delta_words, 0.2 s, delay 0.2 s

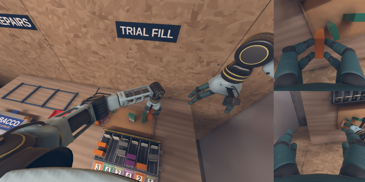R 287 343 237, 0 100 0, -95 0 30, 112, tips 19 -66 131, 19 66 131, -19 66 131, -19 -66 131. L 105 623 360, 1 100 0, -85 0 52, 17, tips 19 17 131, 19 -17 130, -19 -17 130, -19 17 130. Base. Head 17 49. Camera 785, 0 75 66, 100 0 0

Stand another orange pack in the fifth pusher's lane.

R right 0 L left 11 up 46 near 38 tipnear 2 cw 13 close 15t500495498i500510497m500510497r500490497 B500500500
